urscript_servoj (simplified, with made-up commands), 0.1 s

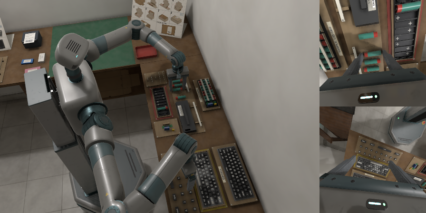R joints 44 100 -27 124 -74 100 -151, 356 -531 1050, 0 0 -100, 0 100 0, 128. L joints 83 27 -93 96 -97 84 -32, 616 99 830, 0 0 -100, -98 20 0, 76. Torso joints 665. Base. Camera 120 -959 2191, 20 57 -80, 93 -37 -4
right: servoj([0.7657, 1.7465, -0.4749, 2.1627, -1.2960, 1.7425, -2.6298])
right: rq_move(0)
left: servoj([1.4439, 0.4652, -1.6272, 1.6669, -1.6987, 1.4674, -0.5624])
left: rq_move(104)
set_torso([0.665])
set_base([0.000, 0.000, 0.0000])

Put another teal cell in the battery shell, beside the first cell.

left: servoj([1.4444, 0.4635, -1.6272, 1.6653, -1.6974, 1.4689, -0.5624])
left: rq_move(152)
set_base([0.000, 0.000, -0.0001])
